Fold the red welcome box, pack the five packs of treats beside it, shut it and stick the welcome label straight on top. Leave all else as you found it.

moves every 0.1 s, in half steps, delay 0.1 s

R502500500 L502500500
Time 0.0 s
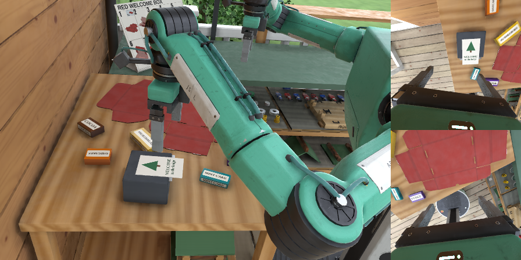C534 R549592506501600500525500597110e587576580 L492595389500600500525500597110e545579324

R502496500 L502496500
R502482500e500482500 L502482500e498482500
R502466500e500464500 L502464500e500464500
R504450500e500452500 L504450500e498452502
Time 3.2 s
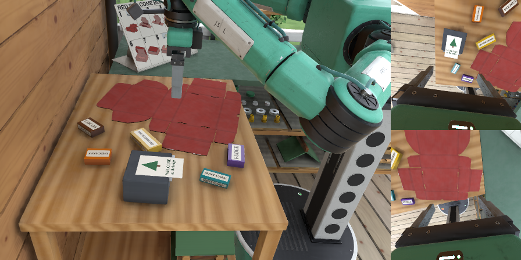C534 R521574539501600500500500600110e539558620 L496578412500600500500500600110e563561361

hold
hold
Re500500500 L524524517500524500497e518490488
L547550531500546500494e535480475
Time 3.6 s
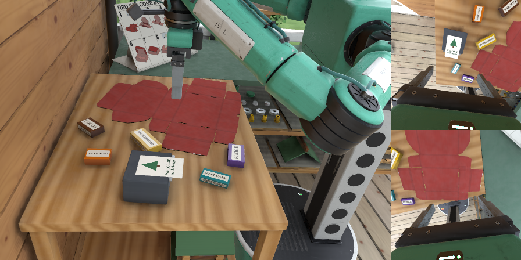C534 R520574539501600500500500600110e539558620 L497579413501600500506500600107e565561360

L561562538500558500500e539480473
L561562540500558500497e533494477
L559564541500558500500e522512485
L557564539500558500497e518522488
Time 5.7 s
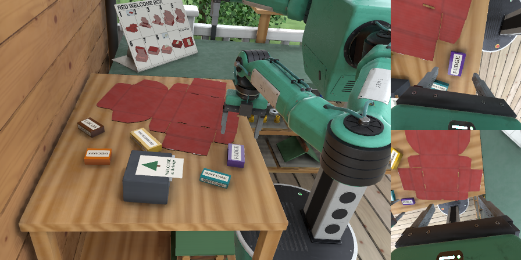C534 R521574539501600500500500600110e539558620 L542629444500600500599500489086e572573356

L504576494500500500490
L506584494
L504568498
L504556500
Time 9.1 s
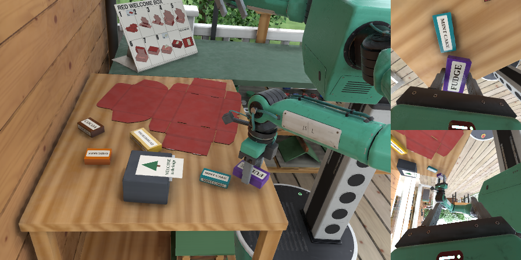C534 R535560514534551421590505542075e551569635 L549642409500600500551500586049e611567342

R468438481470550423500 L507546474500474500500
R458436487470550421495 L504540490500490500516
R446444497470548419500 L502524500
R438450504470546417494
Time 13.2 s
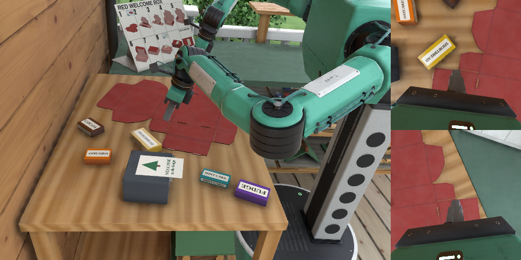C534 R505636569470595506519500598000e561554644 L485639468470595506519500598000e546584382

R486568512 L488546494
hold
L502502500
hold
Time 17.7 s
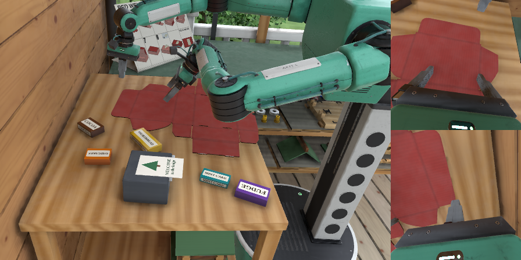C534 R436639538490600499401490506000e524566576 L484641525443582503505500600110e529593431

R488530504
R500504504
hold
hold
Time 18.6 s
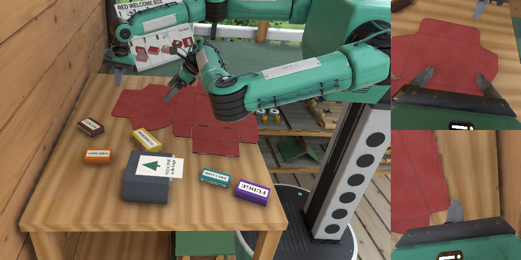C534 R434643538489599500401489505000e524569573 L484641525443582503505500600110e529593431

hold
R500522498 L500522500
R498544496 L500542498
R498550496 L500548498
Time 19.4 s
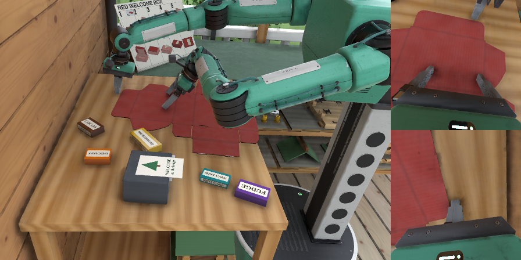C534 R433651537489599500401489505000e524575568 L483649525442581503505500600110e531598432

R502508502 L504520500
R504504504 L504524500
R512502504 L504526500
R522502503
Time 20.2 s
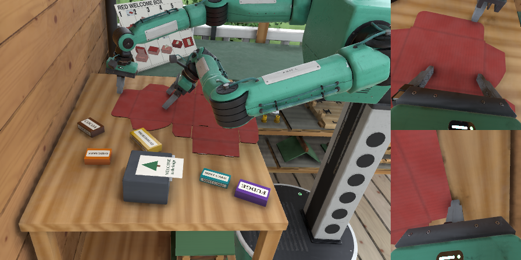C534 R436651538488599501401488504000e524572574 L483649525441581503505500600110e530597432

hold
hold
R508502500
R512502500
hold
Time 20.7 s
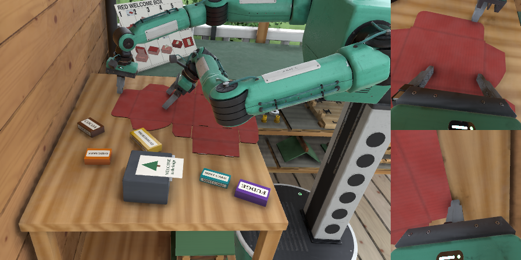C534 R436651538488599501401488504000e524572575 L483649525441581503505500600110e530597432

hold
hold
R510502498
R512500498
R512496498
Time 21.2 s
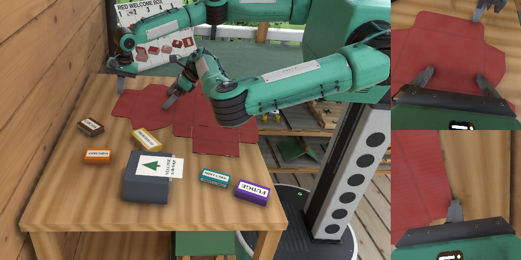C534 R436651538487599501401487505000e524572576 L483649525441581503505500600110e530597432

R512490498
R508486500
R502484502
R502490500
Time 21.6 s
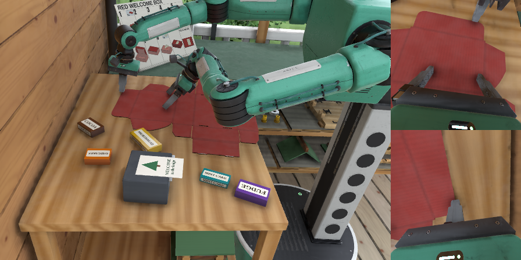C534 R438648538489599501401489505000e524570577 L483649525441581503505500600110e530597432

hold
hold
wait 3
R498504502
hold
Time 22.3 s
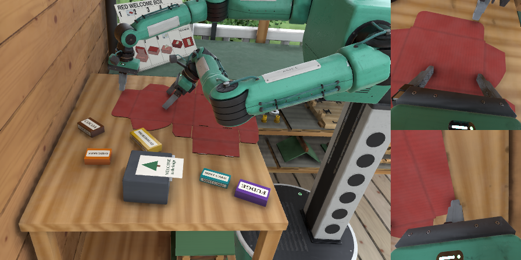C534 R438647538489599501401489505000e524570577 L483649525441581503505500600110e530597432

hold
hold
R480498500
R466494503
R474498501
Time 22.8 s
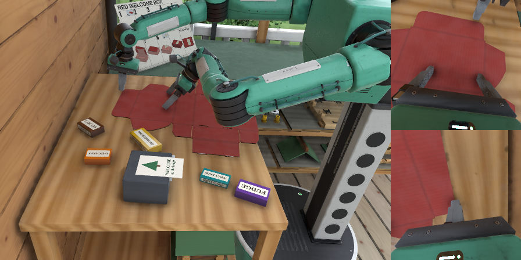C534 R435647538489599500401489505000e524571572 L483649525441581503505500600110e530597432

hold
hold
R500502502
hold
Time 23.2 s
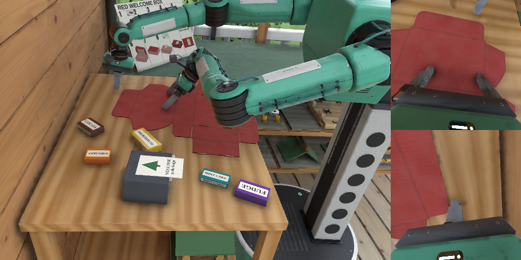C534 R433646538489599500401489505000e524572569 L483649525441581503505500600110e530597432

R502512502
R502520504
R502526504
R502524502
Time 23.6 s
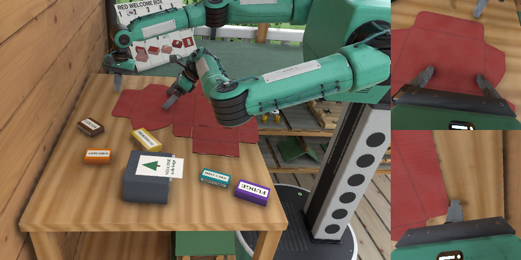C534 R433649538489599501401489505000e524574569 L483649525441581503505500600110e530597432

R510516500
R520506500
R518504500
hold
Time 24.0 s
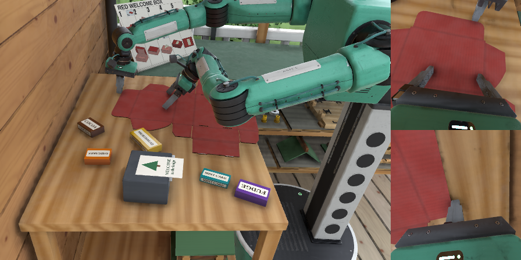C534 R436651538488599500401488505000e524573574 L483649525441581503505500600110e530597432

R504504500
hold
hold
R506502500
R508500500
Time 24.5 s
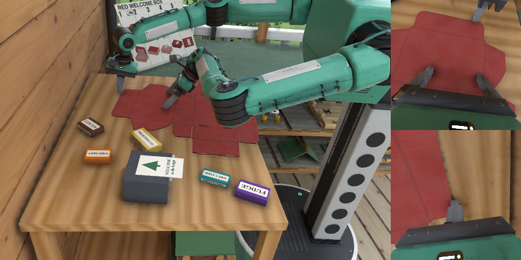C534 R436651538488599501401488505000e524573574 L483649525441581503505500600110e530597432

R508496500
R508492500
R508488500e498486502
R512486500
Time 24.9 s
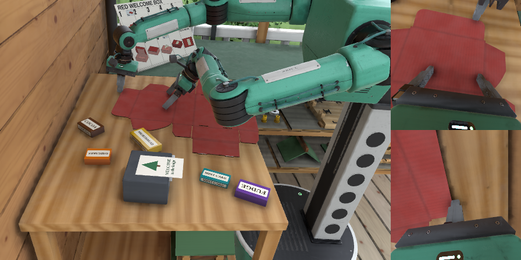C534 R436649538488599501401488505000e524571576 L483649525441581503505500600110e530597432

R512490500
hold
hold
hold
R512490498
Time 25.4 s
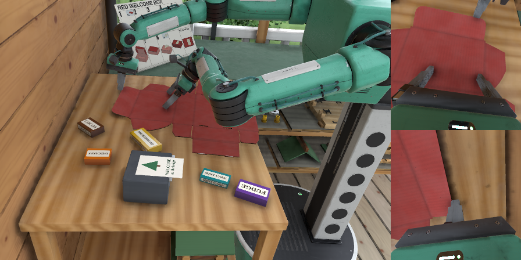C534 R436647538488599501401487505000e524570577 L484649525441581503505500600110e530597432

R516480498500500494500
R518476498500500488500
R520478500500500482500
R524480497497498476500
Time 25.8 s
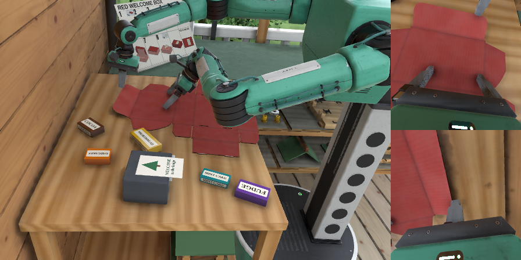C534 R438643538492600501400492505000e524568577 L484649525441581503505500600110e530597432

R528482497497498472500
R538492499499500468500
R548502499499500466500
R554508497499500476500
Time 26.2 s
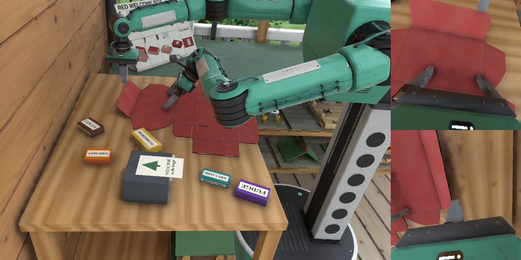C534 R444638538512599499401512505000e523568569 L484649525441581503505500600110e530597432

R556510497e501486552
R554504499
R552508499
R550518499
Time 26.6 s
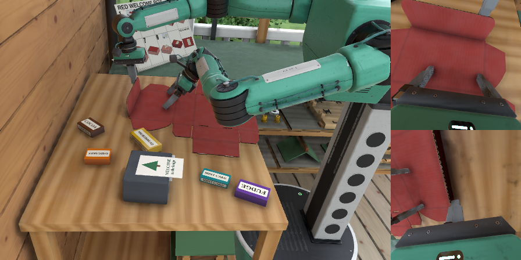C534 R453639537516599499401516505000e524565582 L484649525441581503505500600110e530597432

R546528499
R540536499500498502500
R530542499500498508500
R522546499500500510500
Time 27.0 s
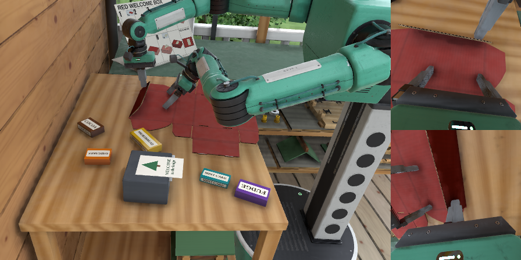C534 R463644537514599499401514504000e526566591 L484649525441581503505500600110e530597432

R514540500500500510500
R500510502500500506500e502492508
R486474502
R474454503
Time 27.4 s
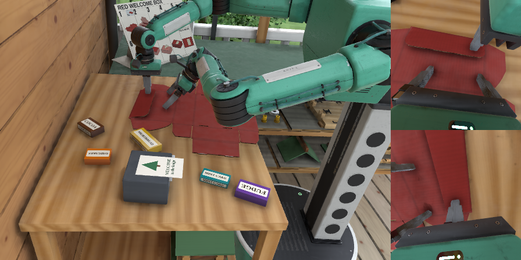C534 R464647537509600499400509504000e527565593 L484649525441581503505500600110e530597432

R466454503
R458460503
R454466501500500502500
R466468501500500506500
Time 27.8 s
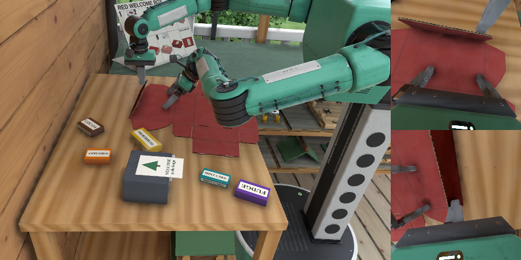C534 R456637537509600499400509504000e525562587 L484649525441581503505500600110e530597432

R484470500502500510500
R496480502500500510500
hold
R500504502500500500500
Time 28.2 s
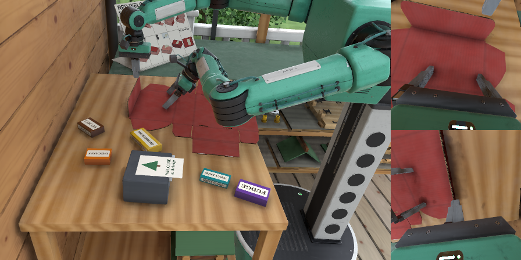C534 R453632538503600499400503504000e526560589 L484649525441581503505500600110e530597432

hold
hold
hold
R502502500500500502516 L508484486498506496500
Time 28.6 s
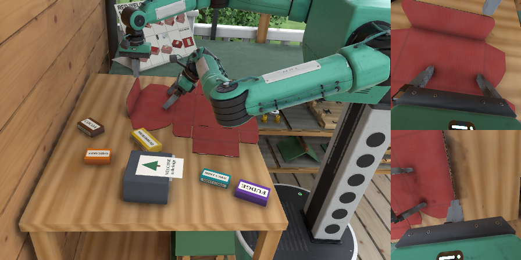C534 R453632538504600500400504504000e526560589 L484649525441581503505500600110e530597432

R506500500500500504532e502486508 L519448470496518494500
R510498498500502506500e504486512 L535444445492536492500e498452418
R512500498500502506500 L554472423488552490500
R508540498 L562494410488560488500
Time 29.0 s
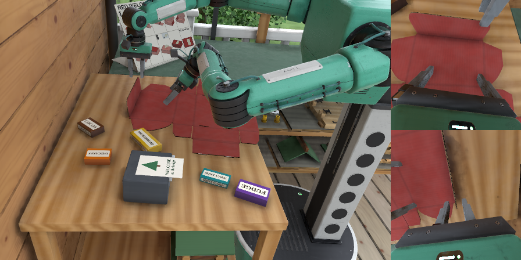C534 R454632537501600500400501505032e526557591 L488641517446584510524503597110e531590416

R502576500500500500468 L564502408488562488500
R502562498 L562502410488562488500
R502524500 L564502410488562488500e545458389
L566500408488562488500e551454393
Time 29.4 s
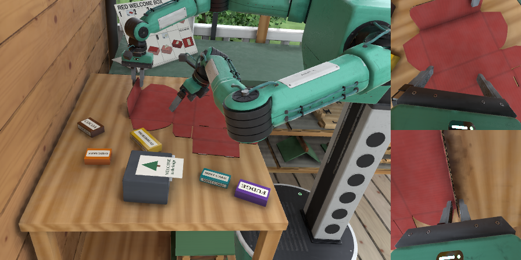C534 R454642537500600500400500505002e526564591 L503641496463589525567508574110e539583392

L566500406488562488500e556456403
L566502406488564488500
L566502406488564488500
L566502406488562488500
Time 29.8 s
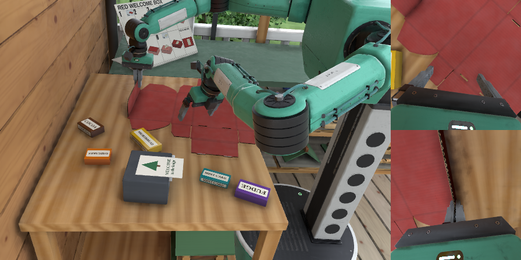C534 R454642537500600500400500505002e526564591 L516641477482594530593506536110e552575373

L564506408488560488500
L556530419490554490500
L544552435492544492500
L527552461494524494500
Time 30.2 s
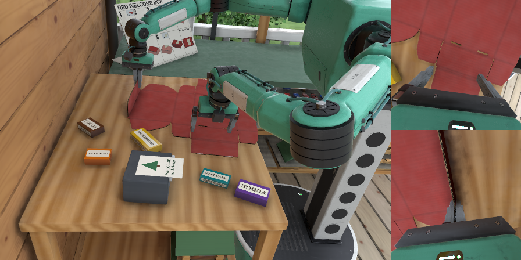C534 R454642537500600500400500505002e526564590 L526644462498596528600502502110e563573362

L512536486e502502498
L504526500498502500500e494506506
L502526502e496506502
L502528500e498510502
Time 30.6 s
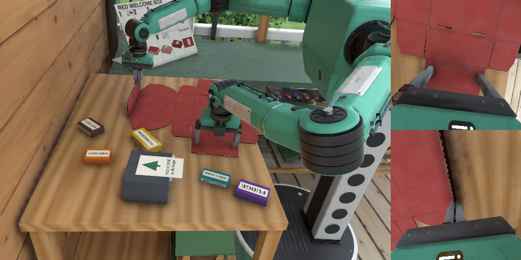C534 R454642537500600500400500505002e526564590 L528650459501597526600500495110e563574362

R500502500 Le498512504
hold
hold
R508458498500500514500
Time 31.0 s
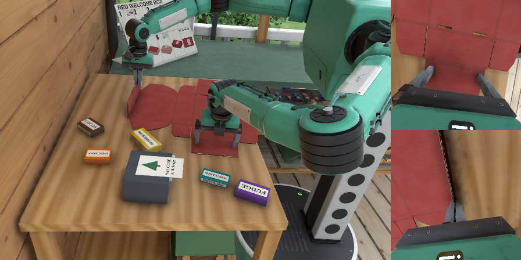C534 R454642537500600500400500505002e526564590 L528650459502597526600500495110e563574362

R514420498503500528500e519428556
R522412497501498528500
R522434497501498522500
R522446497500500518500
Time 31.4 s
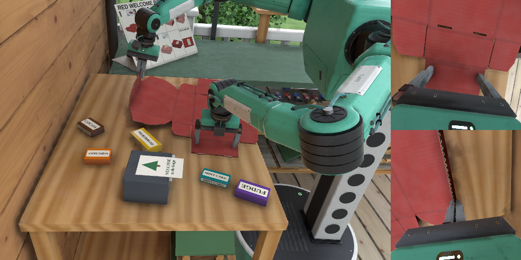C534 R457629537483599501402483505002e530551601 L528650459502597526600500495110e563574362

R524446497500500518500
R530448499498500516500e523458535
R532452499498498516500
R534454499500498518500
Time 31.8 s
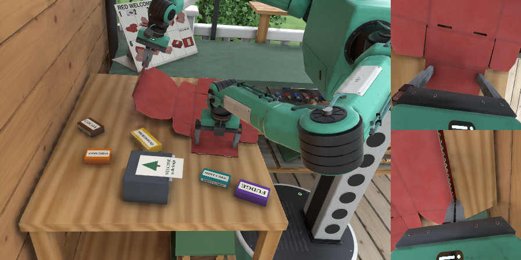C534 R463618537470595501405470505002e534543608 L528650459502597525600500495110e563574362

R536454497500500518500
R540456497500500516500
R542458497500500516500
R544462497500500518500e523468521
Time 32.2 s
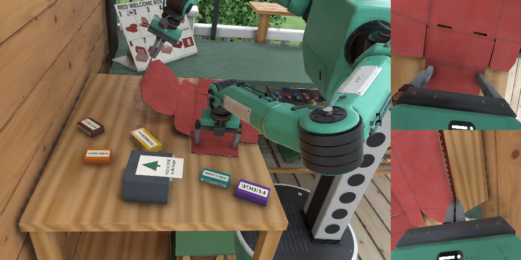C534 R470608536458591502410458505002e539536613 L528650459502597525600500495110e563574362

R546460497500498518500
R564456496501498522500
R572454496501500526500
R536482497
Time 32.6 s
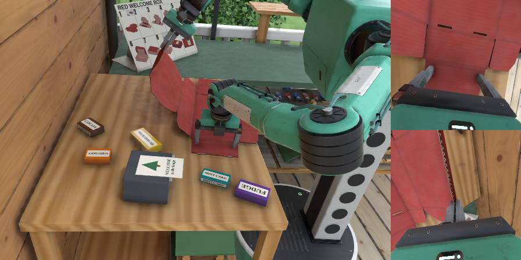C534 R481599536443582503418443504002e544530618 L528650459502597525600500495110e563574362

R486516500500498500500
R454536501500498492500e486516486
R452536501500500492500e484514482
R456536499500500488500
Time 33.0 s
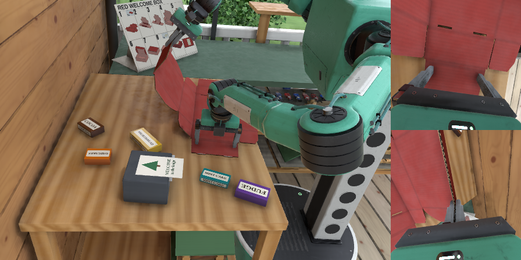C534 R479602536442582503418442504002e542532616 L528650459502597525600500495110e563574362

R456540501500500482500
R456542501499500478500
R458542501497500478500
R462544501498500480500
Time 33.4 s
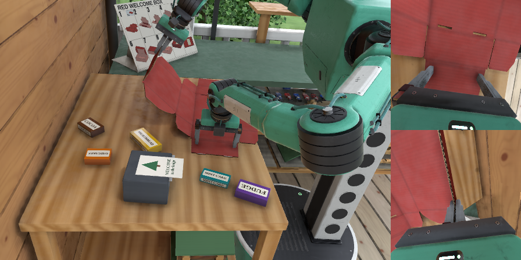C534 R469611537456590502410456505002e538538612 L528650459502597525600500495110e563574362

R466546501500500482500
R466548501500500480500
R468548499500500480528
R474542499498500484500e483528474
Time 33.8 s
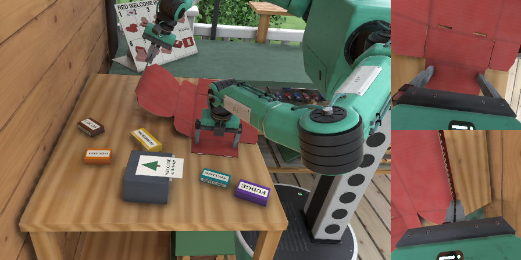C534 R462619537469595502405469505002e533545606 L528650459502597525600500495110e563574362

R484532500498500486540e487518478
R498522500500500480524
R510516498499500472528
R516512496499500468500
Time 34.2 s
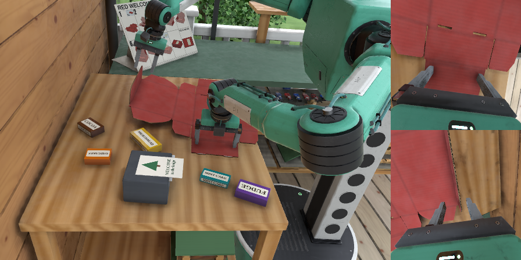C534 R460625537482598501402482505062e530549601 L528650459502597525600500495110e563574362

R518512496499500466523
R516516494497500462500
R514522496497500456516
R510530498499500452500
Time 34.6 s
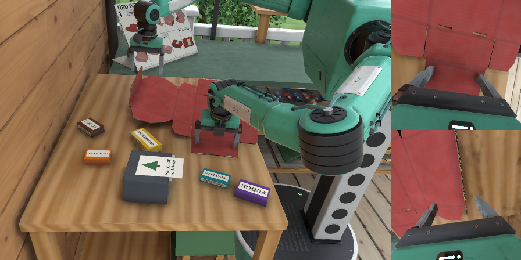C534 R464627536508600499400508505106e527555593 L528650459502597526600500495110e563574362

R508532498499498454500
R506522498499498470500
hold
hold
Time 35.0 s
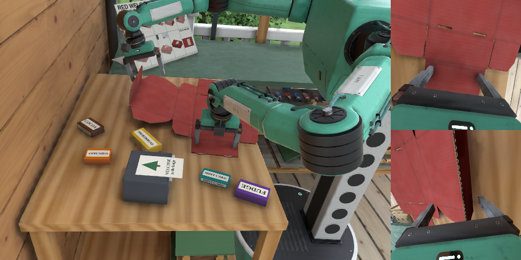C534 R465631535534594498406534504110e524563582 L528650459502597526600500495110e563574362

hold
R518546502500502496500e502512506
R536574501500502492500e504530514
R540526501500500492500e503510522
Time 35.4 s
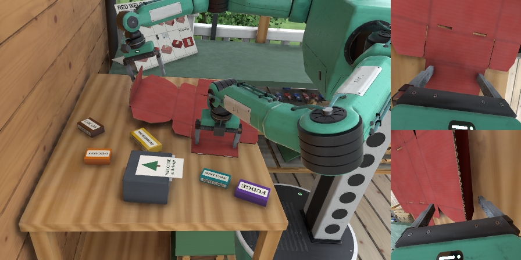C534 R468637535536593498407536505110e525566583 L528650459502597526600500495110e563574362

R534444499500500494500e505470532
R538402497500500494500e509446538
R550404497500500492500e511448540
R560410497500500490500e515448542
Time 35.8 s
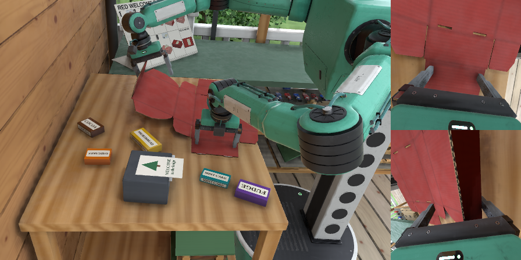C534 R475626535540592498409540505110e526557591 L528650459502597526600500495110e563574362

R568414496500500490500e517452544
R576422496500498490500e519456544
R584430496498498490500e521466547
R592440496498500490500e523468547
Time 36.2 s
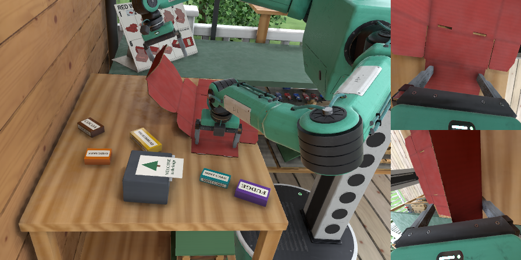C534 R492607534546589498411546504110e530548601 L528650459502597526600500495110e563574362

R596446492500500490500e525472545
R598458480e519476532
R601472467500500494500e515484524
R607482467498500490500e512488520
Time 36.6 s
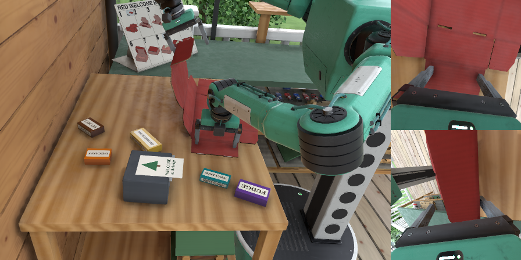C534 R512598531549587498413549504110e535542609 L528650459502597525600500495110e563574362

R609492477498500482500e510500520
R610510485497500474500e506518520
R606534491497500470500e502534518
R592560494499500472500
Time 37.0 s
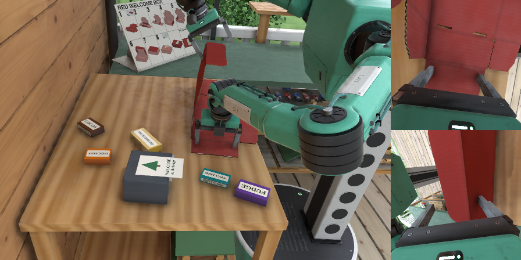C534 R532598527560580497420560504110e537544613 L528650459502597526600500495110e563574362

R576580494499500478500
R562594496
R550594497498500500500e498544504
R530562497
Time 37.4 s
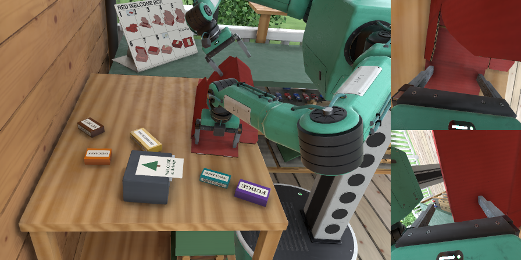C534 R547614527569572497428569504110e536555614 L528650459502597525600500495110e563574362

R510524498
R500506500
hold
hold
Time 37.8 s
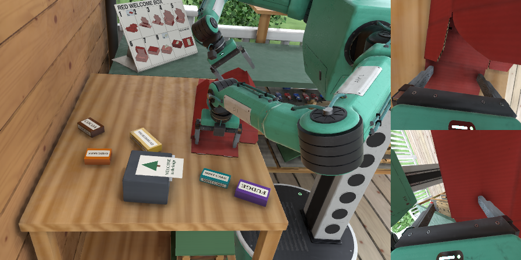C534 R550619526568573496427568503109e536556614 L528650459502597526600500495110e563574362

hold
R472462501
R446422501
R428406502502498510500e502442492
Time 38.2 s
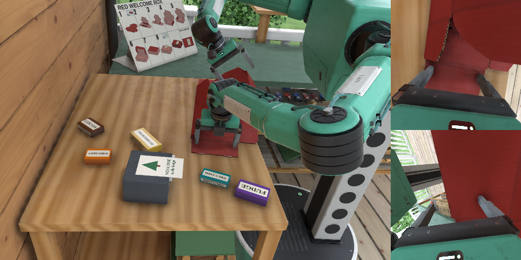C534 R547614527568573496427568503110e536553614 L528650459502597525600500495110e563574362

R422416502502498518500e502440488
R404436504503500526500e502446486
R390460505501500530500e498460480
R380490505501500528500e491480474
